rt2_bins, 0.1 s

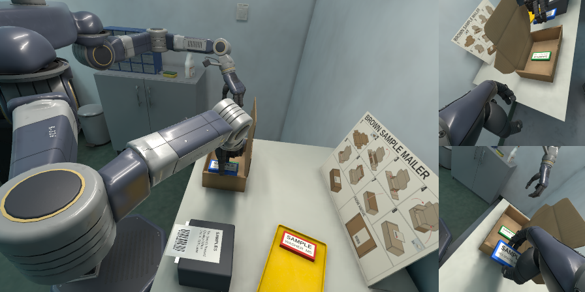R 459 -183 917, 0 0 -100, 37 93 0, 40, tips 15 19 124, 24 74 125, 6 75 125, -10 42 56, -22 42 51. L 576 178 939, -7 12 -99, -49 86 13, 42, tips 15 -18 124, 24 -75 125, 6 -75 125, -10 -40 67, -22 -39 59. Base. Camera 316 -654 1319, 22 80 -56, 97 -22 6

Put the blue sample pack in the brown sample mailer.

0 135 145 127 128 128 129 187 128 128 128 128 128 128 128 128 128 128 128 128 128 128 128 128 128 128 128 128 128 144 128 128 128 128 128 128 128 128 128 128 128 128 128 128 128 128 128 128
